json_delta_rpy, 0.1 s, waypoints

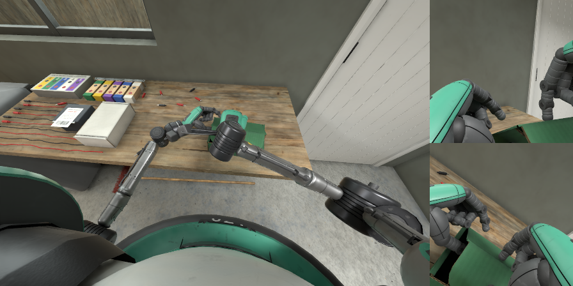R 411 13 138, 27 -2 -96, 96 -7 27, 22, tips 15 22 125, 15 74 125, 7 43 72, -10 41 64, -21 39 58. L 476 54 114, 20 -87 -44, -80 11 -59, 20, tips 15 -21 124, 15 -69 125, 6 -43 73, -10 -40 66, -21 -39 59. Base. Head 8 53. Camera 92 10 528, 56 8 -82, 14 -99 -1

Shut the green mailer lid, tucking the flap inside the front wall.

{"right": {"position": {"x": 0.2, "y": -0.1, "z": -0.3}, "rotation": {"roll": 0.1, "pitch": 0.3, "yaw": -0.4}, "grip": 0.22, "thumb": {"thumb_x": 0.1, "thumb_y": -0.2, "thumb_z": 0.1}, "index": {"index_x": 0.1, "index_y": -1.4, "index_z": -0.1}, "middle": {"middle_x": 0.0, "middle_y": 0.1, "middle_z": 0.2}, "ring": {"ring_x": -0.1, "ring_y": 0.1, "ring_z": -0.5}, "little": {"little_x": 0.3, "little_y": 0.0, "little_z": 0.0}}, "left": {"position": {"x": 3.8, "y": 32.1, "z": 4.4}, "rotation": {"roll": 0.0, "pitch": 0.6, "yaw": 0.0}, "grip": 0.18, "thumb": {"thumb_x": 0.2, "thumb_y": -4.7, "thumb_z": 0.2}, "index": {"index_x": 0.0, "index_y": 0.7, "index_z": 0.2}, "middle": {"middle_x": 0.0, "middle_y": -0.1, "middle_z": 1.0}, "ring": {"ring_x": -0.1, "ring_y": -0.7, "ring_z": -0.8}, "little": {"little_x": 0.5, "little_y": -0.1, "little_z": 0.0}}, "base": {"forward": -0.1, "left": -0.3, "turn_left": 0.0}, "head": {"pan": -0.2, "tilt": -0.1}}
